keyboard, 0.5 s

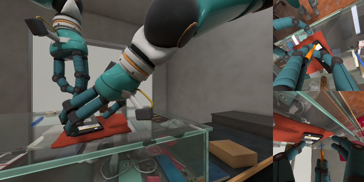R -102 66 213, -64 69 34, -47 0 -88, 68, tips 0 -43 143, 12 42 144, -12 42 144. L -164 4 229, 7 100 -3, -99 7 12, 0, tips 0 -8 136, 12 -23 156, -12 -14 155. Base. Head -22 0. Camera 113, 0 0 100, 100 0 0

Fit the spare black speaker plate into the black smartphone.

R> d1 r2 s1 q11 l8 x12 thumb 0 4 -3 index 0 -5 -5 middle 0 -5 -5 L> a56 r15 s8
